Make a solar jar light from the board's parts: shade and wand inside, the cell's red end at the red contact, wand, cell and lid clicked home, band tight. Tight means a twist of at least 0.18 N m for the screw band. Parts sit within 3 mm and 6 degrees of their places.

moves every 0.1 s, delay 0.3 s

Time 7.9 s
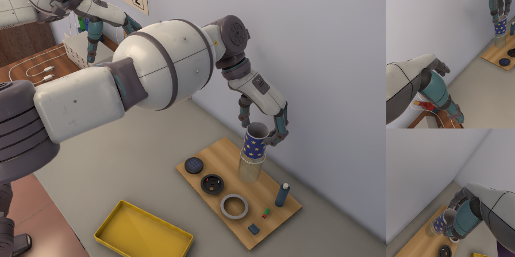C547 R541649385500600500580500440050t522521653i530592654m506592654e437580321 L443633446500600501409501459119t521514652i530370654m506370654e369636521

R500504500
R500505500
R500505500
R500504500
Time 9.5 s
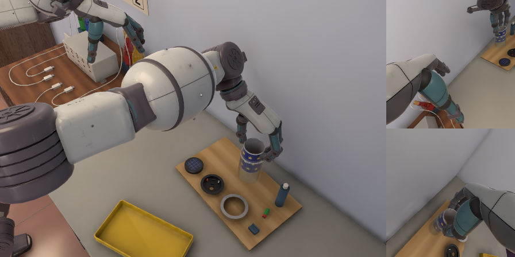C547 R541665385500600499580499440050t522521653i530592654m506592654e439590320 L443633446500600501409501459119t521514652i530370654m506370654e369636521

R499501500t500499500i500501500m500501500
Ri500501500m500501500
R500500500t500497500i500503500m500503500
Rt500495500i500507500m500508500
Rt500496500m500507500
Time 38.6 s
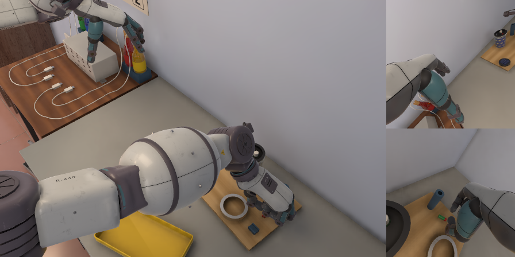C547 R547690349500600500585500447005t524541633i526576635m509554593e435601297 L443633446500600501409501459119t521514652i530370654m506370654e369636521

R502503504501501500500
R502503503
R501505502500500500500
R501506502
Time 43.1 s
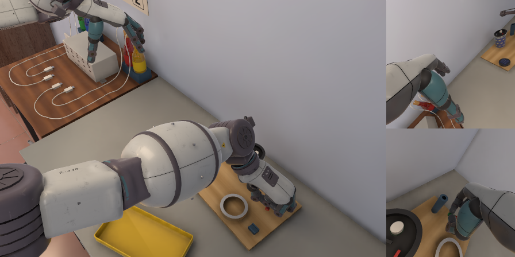C547 R549685353504600501584497446000t524546633i528570636m509555581e435598299 L443633446500600500409501459119t521514652i530370654m506370654e369636521

R487478544501502497500
R486488549501501496500
R485499549501501496500
R486506544502501496500
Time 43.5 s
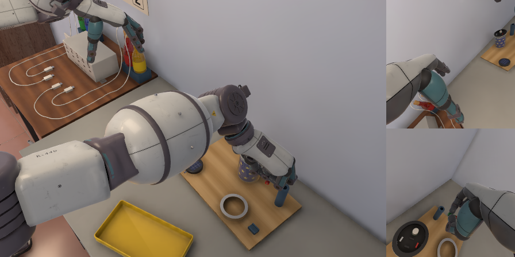C547 R546666362510599504582494444000t524546633i528570636m509555582e433591299 L443633445500600501409501459119t521514652i530370654m506370654e369636521

R490514530502501497500
R495516516
R498512506
hold
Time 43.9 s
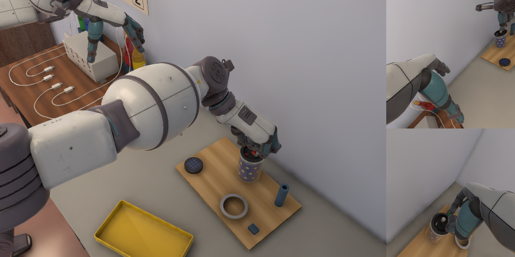C547 R540664382517598506581490442000t524546633i528570636m509555582e436587308 L443633446500600501409501459119t521514652i530370654m506370654e369636521

hold
hold
hold
R500503501501500498500
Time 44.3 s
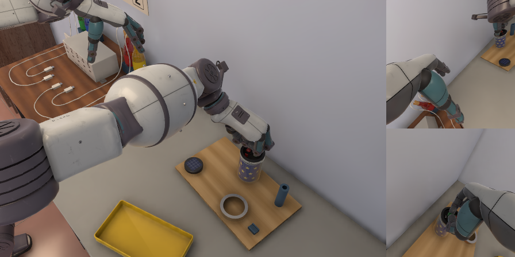C547 R538669386518598507580489442000t524546633i528570636m509555582e437589311 L443633446500600501409501459119t521514652i530370654m506370654e369636521

R500505501
R500506500501500498500
R500504500
hold
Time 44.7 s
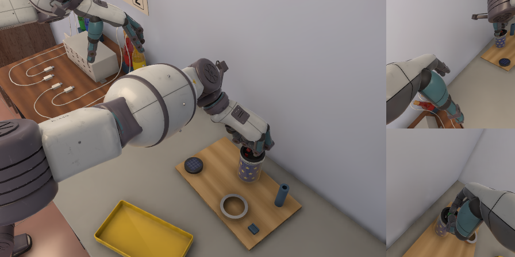C547 R538669387519598508580489442000t524546633i528570636m509555582e437589311 L443633446500600501409501459119t521514652i530370654m506370654e369636521

R500500499
R499500499
R499500499
R500500499497500502500
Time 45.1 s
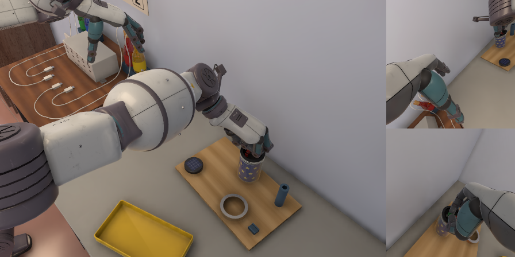C547 R538671386521597509580488441000t524546633i528570636m509555582e437590310 L443633446500600501409501459119t521514652i530370654m506370654e369636521

R501500500493500504500
R501501502492500505500
R501502502492500505500
R500502501494500504500e504504511
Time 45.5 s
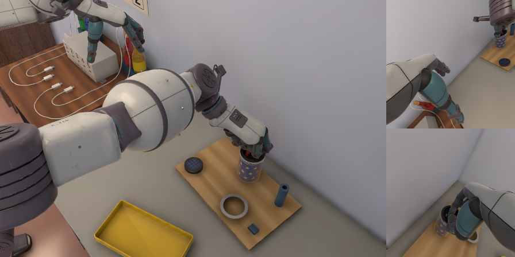C547 R538671386520598507580488442000t524546633i528570636m509555582e437590310 L443633445500600501409501459119t521514652i530370654m506370654e369636521

R500502501496500503500
Re502506502
hold
hold
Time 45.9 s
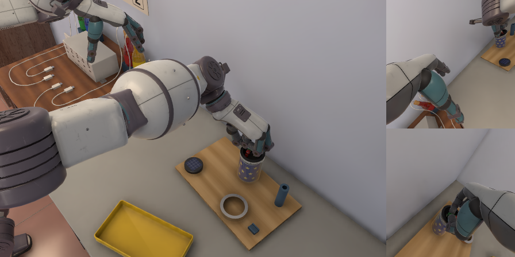C547 R538671386513599496581487443000t524546633i528570635m509555582e439589317 L443633446501600501409501459119t521514652i530370654m506370654e369636521

Rt502502500i500498499
Rt502503499i500497498m500500501
R500502500500497500500t501505498i500495498m500500499
R500502500500495500500t500504498i500496498
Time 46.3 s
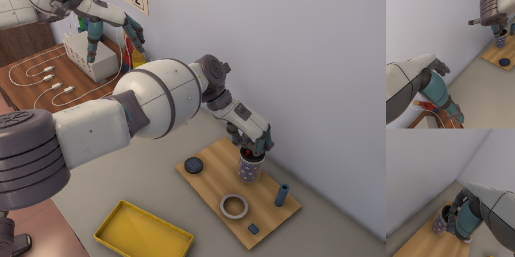C547 R538671386512599495581487443000t524546633i528570635m509555582e439591317 L443633446501600501409501459119t521514652i530370654m506370654e369636521

Rt500501500i500499500m500500499
R500502500500499500500t500499500i500501500m500500501
Rm500500501
Rt500499500i500502500
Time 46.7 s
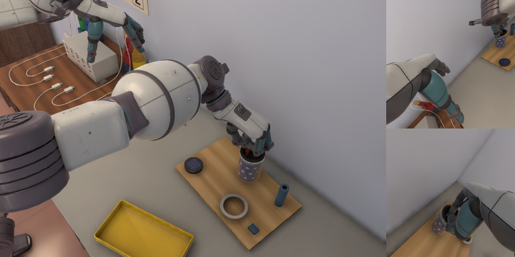C547 R538671386512599495583487446000t525546633i527570635m509555582e439590316 L443633446501600500409501459119t521514652i530370654m506370654e369636521

Rt500499500
Rt500498500i500503501
hold
R500500499t500497500i500503501
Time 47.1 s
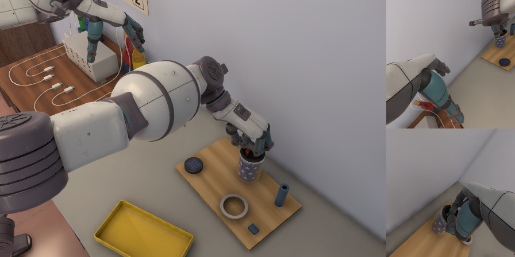C547 R538671386513599495584487447000t525544633i527570635m509555582e439590316 L443633446501600500409501459119t521514652i530370654m506370654e369636521

R499498498i500503501
R498496497500499501500
R497496497501497504500t500501500
R497497497501496506500m500499505
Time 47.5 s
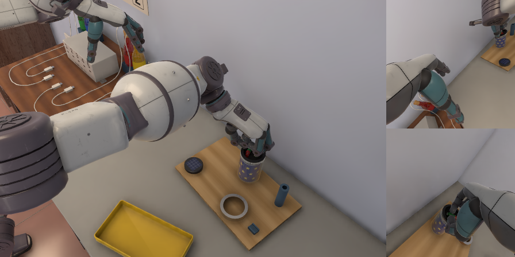C547 R538671386513599495584487447001t525542633i527573635m509555582e439590316 L443633446500600500409501459119t521514652i530370654m506370654e369636521

R499498498501497505500m500500507
Ri499499500m500500507
Rm500500505
Rt500501500i500498500m500500504
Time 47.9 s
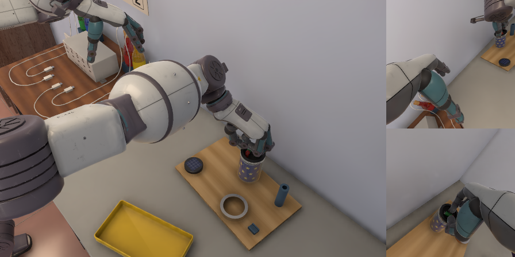C547 R536670385507600496586492450002t525542633i527574636m509554585e438590314 L443633446501600501409501459119t521514652i530370654m506370654e369636521

Rt500504500i501495500
Ri501495500
Rt499504500i500495500
Rt500504500i500498500
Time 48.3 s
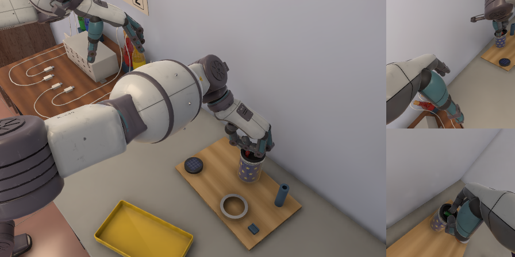C547 R536670385506600497587493451000t525543633i527573636m509554592e438590313 L443633446500600501409501459119t521514652i530370654m506370654e369636521

Rt500503500i500501500
R500501500t500504500i500501500
R500504500t500499500i500498499
R500507500t500501499i500495498m500500498
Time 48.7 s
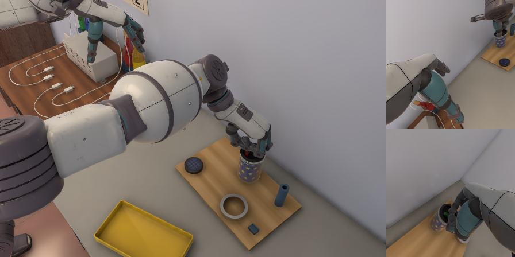C547 R537670385506600497587493451000t524548633i527568636m509554593e438590313 L443633446500600501409501459119t521514652i530370654m506370654e369636521

R499509500i501495498m500499496
R499511500
R500513500m500500496
R500516500m500500496
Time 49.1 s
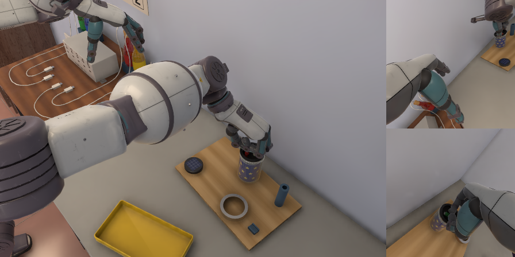C547 R537671385506600497587493451000t524549632i527568635m509554592e438590313 L443633446501600501409501459119t521514652i530370654m506370654e369636521

hold
R499513501m500501497
R499507501
R500499500t500502499i500498501m500501497
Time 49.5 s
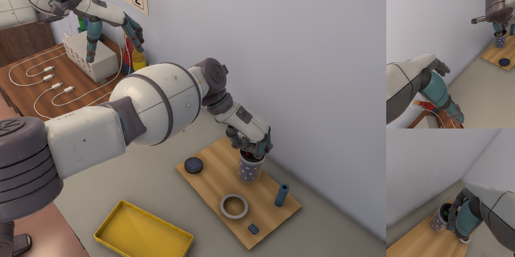C547 R537672384507600497587492450000t524549632i528567633m509554586e438591313 L442633445501600501409501459119t521514652i530370654m506370654e369636521

R498489495
R495481491t500503498i500497499m500500497
R493480489500500500500t501504498i501496498
R493487489m500500497
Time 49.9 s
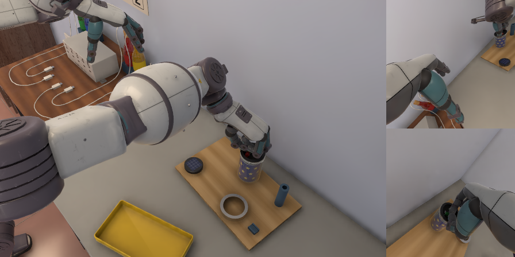C547 R536671385506600497587493451000t524549632i528566634m509555583e438590313 L443633446500600500409501459119t521514652i530370654m506370654e369636521

R496495493m500501498
Rm500501498
hold
hold
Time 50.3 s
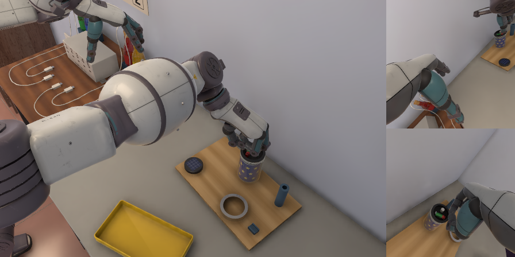C547 R534664380506600497587493451000t524549632i528565634m509555580e436587308 L443633446501600501409501459119t521514652i530370654m506370654e369636521

Ri500497499
Rt500500503i499504507m500498505
Rt500486515i497524519m499498527
Rt497458522i499546521m498519560
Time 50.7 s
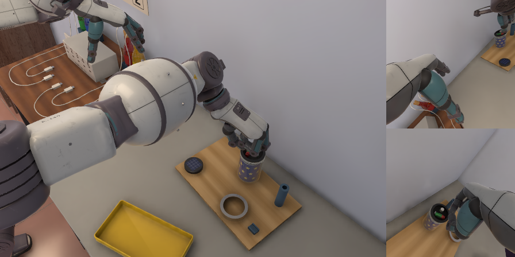C547 R534664380506600496587493451000t524549632i529565634m509556579e435587308 L443633446500600500409501459119t521514652i530370654m506370654e369636521

Rt494447517i505552512m499557567
Rt496454505i506540500m501568546
Rt500475498i507520497m502549517
Rt502488497i503508498m502522501
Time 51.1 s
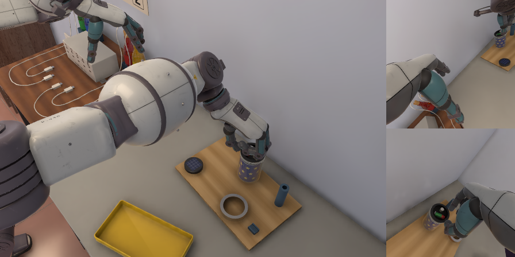C547 R534664380506600496587493451035t523524652i526599656m507559624e435587308 L443633446500600501409501459119t521514652i530370654m506370654e369636521

Ri502503500m501514500
hold
Rm500507500
Rt500499500
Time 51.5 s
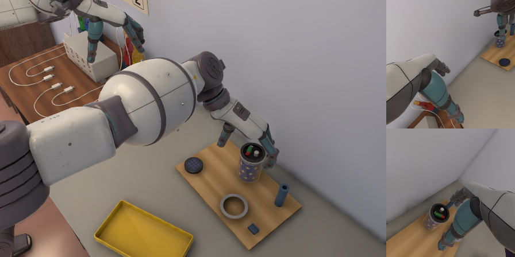C547 R534664380506600496587493451117t521488652i533629654m509621654e435587308 L443633446500600501409501459119t521514652i530370654m506370654e369636521

hold
hold
hold
Ri499502499m500499500
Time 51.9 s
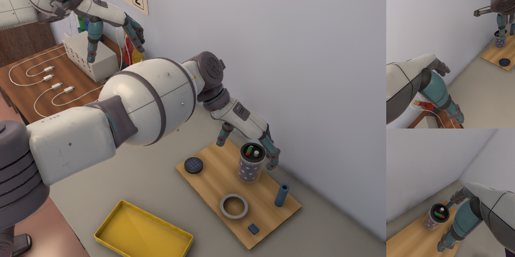C547 R534664380506600496587493451119t521486652i534628654m509630654e435587308 L443633446500600501409501459119t521514652i530370654m506370654e369636521

Ri496502499m499482500
Ri492502499m498444482
Ri492503498m498433458
Ri492502498m500448443
Rm501477457
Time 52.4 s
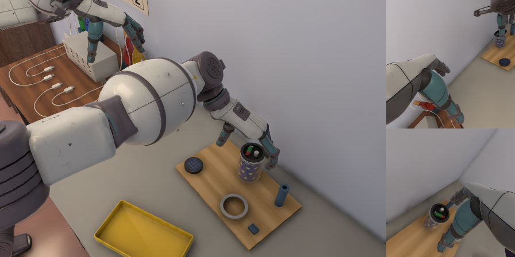C547 R534664380506600496587493451117t521486652i531627655m509619654e435587308 L443633446500600501409501459119t521514652i530370654m506370654e369636521

Rm501494480
Rm501499493
hold
hold
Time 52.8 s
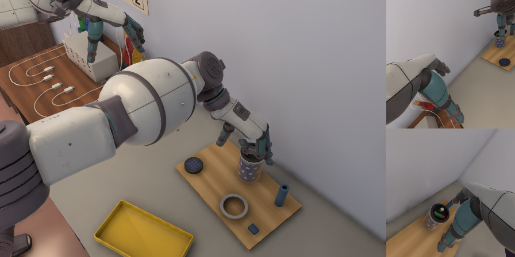C547 R534664380506600496587493451083t521486652i522624654m508555597e435587308 L443633446500600501409501459119t521514652i530370654m506370654e369636521

R501498503t500502500i500498500
R502495506t500505501i500495500
R503494507t500508502i500493500
R503495506500499500500t500509501i500494499
R502497504t500511500
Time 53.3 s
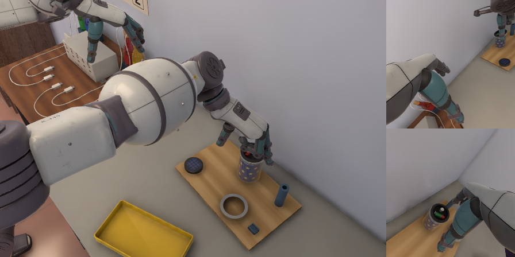C547 R534664380506600497587493451082t522487652i522623655m509555593e435587308 L443633446500600501409501459119t521514652i530370654m506370654e369636521

Rt500511500i500495499
Rt500510500i500493500
Rt500505500i500497499
Rt500504500i500497500
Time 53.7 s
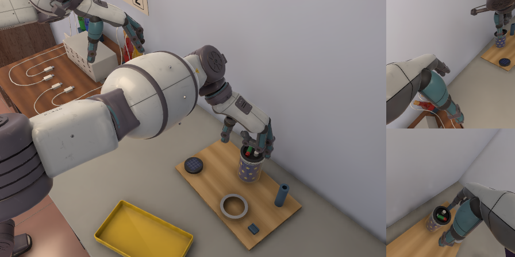C547 R535662383506600497587493451066t522498654i522612655m509555593e436586310 L443633446500600501409501459119t521514652i530370654m506370654e369636521

Rt500504500i500497499
Rt500504500i500495496
Rt500504500i500495495
Rt500504498i500495492
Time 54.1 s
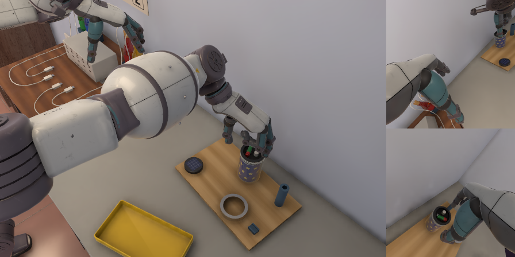C547 R535662383506600497587493451054t522507653i522607655m509555593e436586310 L443633446500600501409501459119t521514652i530370654m506370654e369636521

Rt500504496i501496492
Rt500505493i501496492
Rt500504493i501496492
Ri501496492
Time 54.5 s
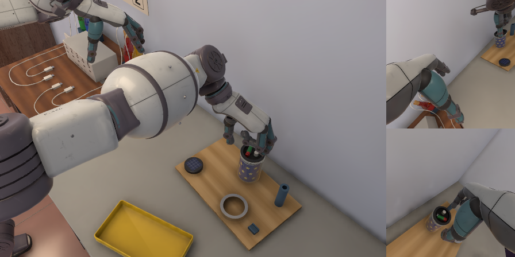C547 R535662383506600497587493451046t522511653i522600649m509555593e436586310 L443633446500600501409501459119t521514652i530370654m506370654e369636521

Rt501504491i501496494
Rt502505491i501496497
Rt502504492i501496499
Rt501504494i501495500
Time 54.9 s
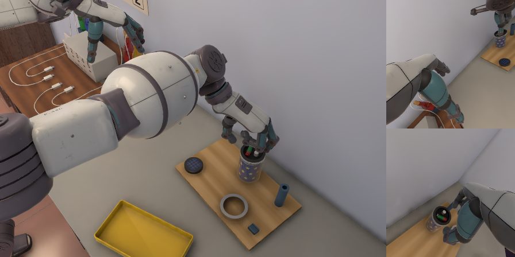C547 R535662383506600497587493451037t522517645i524594638m509555593e436586310 L443633446500600501409501459119t521514652i530370654m506370654e369636521

Rt500504496i500495500
Rt500504498i500495500
Rt500503499i500495500
Rt500502500i500495500
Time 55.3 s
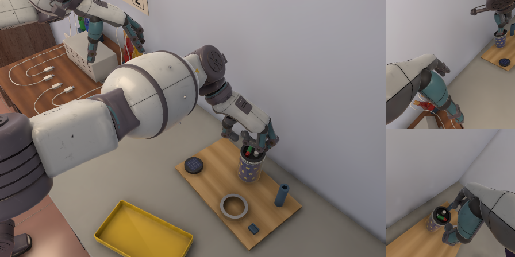C547 R535662383506600497587493451029t524523636i525589635m509555593e436586310 L443633446500600501409501459119t521514652i530370654m506370654e369636521

Rt500505500i500495500
Rt500505500i500495500
Rt500505500i500495500
Rt500504500i500495500
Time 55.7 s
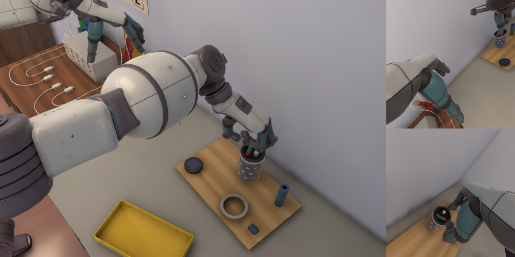C547 R535662383506600497587493451021t524527633i526582635m509555593e436586310 L443633446500600501409501459119t521514652i530370654m506370654e369636521

Rt500504500i500495500
Rt500504500i501495500
Rt500504500i501495500
Rt500504500i501495500
